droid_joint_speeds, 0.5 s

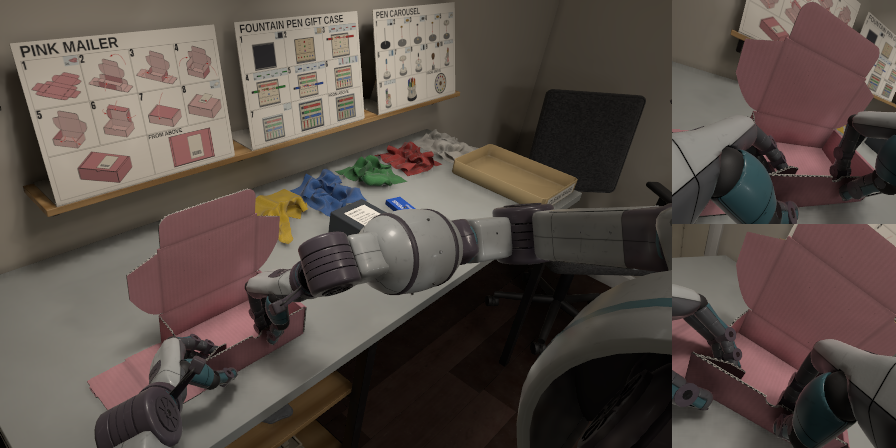R joints 77 28 -75 112 22 -91 77, 668 27 53, 1 -1 -100, 100 -6 1, 0, tips 20 47 152, 28 63 154, 5 64 155. L joints 36 44 -27 105 76 -37 31, 670 133 37, -4 -82 -58, -100 6 0, 30, tips 21 -35 153, 30 -90 154, 6 -82 155. Torso joints 476. Base. Camera 109 525 763, 55 -65 -52, -72 -69 10

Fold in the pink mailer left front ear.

[0.00, 0.00, 0.00, 0.00, 0.00, 0.00, 0.00, 1.00, 0.000, 0.000, 0.000, 0.000, 0.000, 0.000, 0.000, 0.000, 0.000, 0.00, 0.00, 0.00, 0.00, 0.00, 0.00, 0.00, 1.00, 0.006, -0.065, -0.019, 0.000, 0.047, -0.010, 0.000, 0.028, -0.007, 0.000, 0.000, 0.000, 0.000]
